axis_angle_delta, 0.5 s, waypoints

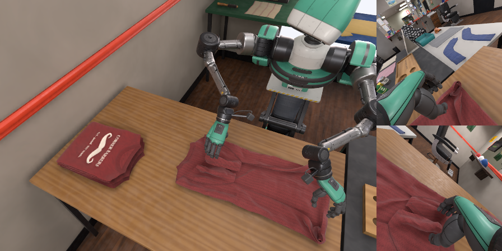R 602 -228 903, 0 -1 -100, 100 -3 0, 59, tips 15 9 125, 21 83 125, 4 84 125, -12 84 122, -28 86 109. L 699 200 912, 19 0 -98, -27 -96 -5, 36, tips 15 -21 124, 21 -73 125, 4 -73 125, -13 -73 121, -28 -75 109. Base. Camera 1207 -60 1746, -60 -31 -74, -43 90 -3

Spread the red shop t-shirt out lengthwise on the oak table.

right position: 0.8 -1.4 -0.9; rotation: 0.02 0.02 1.00 1.9; thumb: 0.0 0.0 0.0; index: 0.0 0.0 0.0; middle: 0.0 0.0 0.0; ring: 0.0 0.0 0.0
left position: 0.2 0.1 -0.3; rotation: -0.11 0.01 0.99 6.2; gripper: 3.7; thumb: 0.0 0.0 0.0; index: 0.0 -0.1 0.0; middle: 0.0 0.0 0.0; ring: 0.0 0.0 0.0; little: 0.0 0.0 0.0
base: 0.1 0.0 0.0
